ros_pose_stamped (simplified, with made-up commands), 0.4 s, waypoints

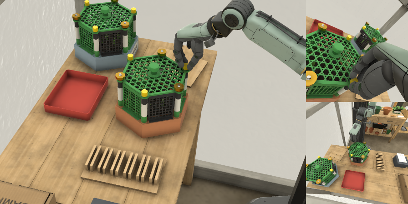R 263 -424 191, 3 -5 -100, 22 -97 5, 8, tips 19 42 149, 31 67 150, 8 70 150, -13 52 67. Camera 1018 432 1038, -44 -60 -67, -82 57 3
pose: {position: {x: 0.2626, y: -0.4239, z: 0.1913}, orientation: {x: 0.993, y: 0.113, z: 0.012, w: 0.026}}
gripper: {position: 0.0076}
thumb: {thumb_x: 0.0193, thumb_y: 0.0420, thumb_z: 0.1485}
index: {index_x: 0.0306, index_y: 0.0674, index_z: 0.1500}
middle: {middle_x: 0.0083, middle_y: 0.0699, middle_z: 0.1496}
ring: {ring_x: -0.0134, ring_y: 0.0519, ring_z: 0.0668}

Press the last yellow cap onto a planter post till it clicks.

pose: {position: {x: 0.2622, y: -0.4244, z: 0.1845}, orientation: {x: 0.993, y: 0.113, z: 0.011, w: 0.025}}
gripper: {position: 0.0000}
thumb: {thumb_x: 0.0213, thumb_y: 0.0606, thumb_z: 0.1420}
index: {index_x: 0.0290, index_y: 0.0582, index_z: 0.1464}
middle: {middle_x: 0.0078, middle_y: 0.0627, middle_z: 0.1466}
ring: {ring_x: -0.0134, ring_y: 0.0519, ring_z: 0.0667}
